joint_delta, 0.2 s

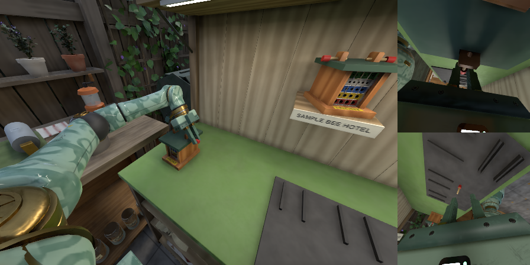R joints 123 78 -107 89 -93 110 -154, 455 -418 1043, 0 48 -88, -76 -57 -31, 30. L joints 85 60 -69 81 -97 105 73, 527 308 993, -5 -58 -81, 100 -8 0, 15. Torso joints 288. Base. Head 34 34. Camera 160 49 1341, 68 46 -57, 56 -83 0

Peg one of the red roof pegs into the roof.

L502502498493499505492498 B500500500
